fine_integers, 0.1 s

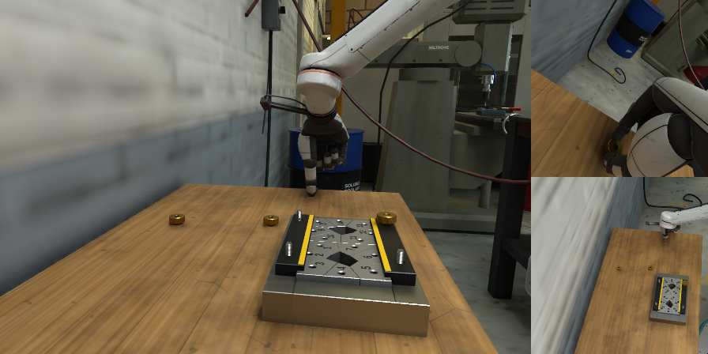R 567 -359 22, 1 -4 -100, -5 -100 3, 8, tips 21 44 176, 24 84 178, 9 62 100, -14 57 89, -30 56 80. Base. Camera 520 618 243, 16 -97 -20, -99 -16 1
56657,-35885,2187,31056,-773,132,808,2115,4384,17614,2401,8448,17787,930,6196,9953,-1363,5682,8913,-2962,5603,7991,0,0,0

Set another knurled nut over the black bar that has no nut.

56664,-35920,2781,31039,-774,128,0,2440,7029,16760,2717,5871,16786,931,6156,9611,-1363,5682,8513,-2866,5676,7683,4,3,1
